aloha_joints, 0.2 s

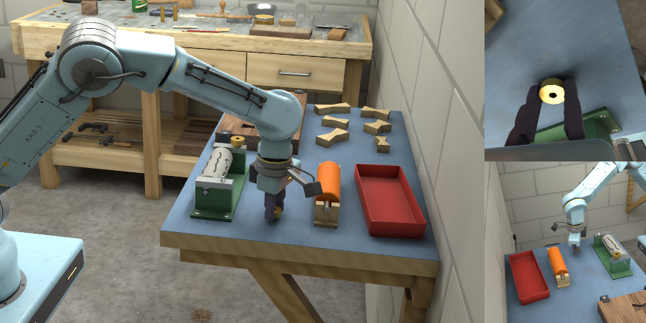R joints 6 36 28 85 -38 74 -153, 607 111 19, -1 1 -100, -38 -92 0, 27. Torso joints 370. Camera 683 -867 571, -12 90 -42, 99 15 3
[0.110, 0.636, 0.490, 1.491, -0.670, 1.292, -2.670, 0.38, 0.370]

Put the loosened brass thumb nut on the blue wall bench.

[0.114, 0.634, 0.493, 1.497, -0.665, 1.281, -2.667, 0.59, 0.370]
